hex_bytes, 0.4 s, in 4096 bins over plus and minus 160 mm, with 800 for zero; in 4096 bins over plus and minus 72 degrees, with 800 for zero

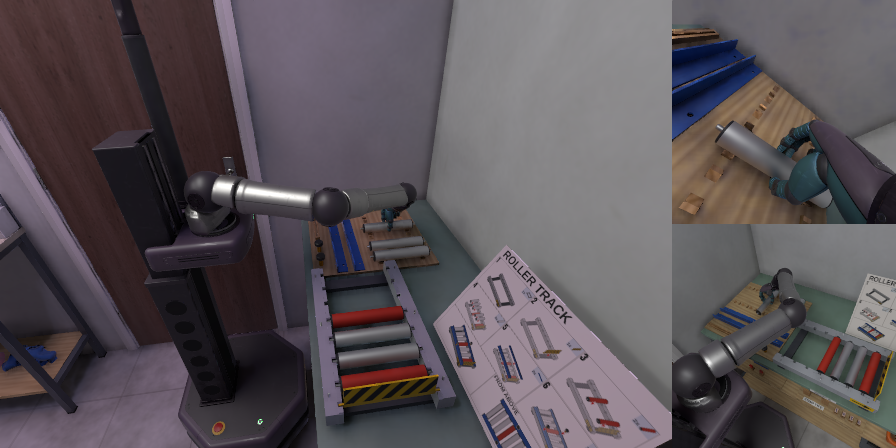R 185 707 1071, -1 100 5, -13 -6 99, 35, tips 15 21 125, 24 71 126, 6 71 126, -10 40 66, -21 39 60. Base. Camera 745, -2 55 84, 100 3 0

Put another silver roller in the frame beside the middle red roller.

7F78037A8800800800D4483EA197027E772379A7F472678B8017FF7DF7FD8007D9800800800
